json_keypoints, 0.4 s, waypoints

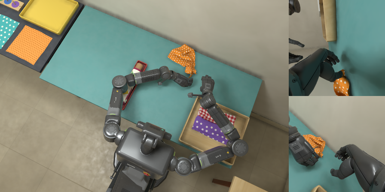R 591 -154 187, 31 7 -95, 92 22 31, 44, tips 14 17 124, 21 76 126, 4 77 125, -12 76 122, -28 78 110. L 635 -53 42, 67 -33 -67, 44 90 0, 32, tips 15 -23 124, 21 -70 125, 4 -70 125, -13 -71 122, -27 -73 110. Base. Camera -26 -13 1626, 26 11 -96, 42 -91 1
{"right": {"points": [554.3, -163.1, 301.4, 561.5, -161.3, 177.5, 620.5, -147.4, 197.5], "thumb": [14.5, 17.3, 124.3], "index": [21.0, 76.0, 125.5], "middle": [3.8, 76.6, 125.3], "ring": [-12.4, 76.4, 122.0], "little": [-27.6, 78.4, 109.7]}, "left": {"points": [555.1, -13.5, 122.1, 646.6, -29.5, 41.8, 624.0, -75.8, 41.9], "thumb": [15.1, -23.5, 124.2], "index": [21.2, -70.0, 125.1], "middle": [4.1, -70.2, 125.1], "ring": [-12.5, -70.8, 121.6], "little": [-27.2, -73.3, 109.7]}, "base": [0.0, 0.0, 0.000]}

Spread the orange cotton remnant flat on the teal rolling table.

{"right": {"points": [554.5, -163.0, 301.3, 561.5, -161.4, 177.4, 620.6, -147.5, 197.4], "thumb": [14.6, 17.1, 124.3], "index": [20.9, 76.0, 125.5], "middle": [3.8, 75.9, 125.2], "ring": [-12.4, 76.5, 121.9], "little": [-27.6, 78.6, 109.7]}, "left": {"points": [562.6, -20.5, 117.0, 654.1, -36.3, 36.8, 631.5, -82.7, 36.8], "thumb": [15.2, -23.4, 124.2], "index": [21.2, -69.9, 125.1], "middle": [4.0, -70.1, 125.2], "ring": [-12.5, -70.7, 121.7], "little": [-27.1, -73.1, 109.6]}, "base": [-0.1, -0.1, 0.000]}
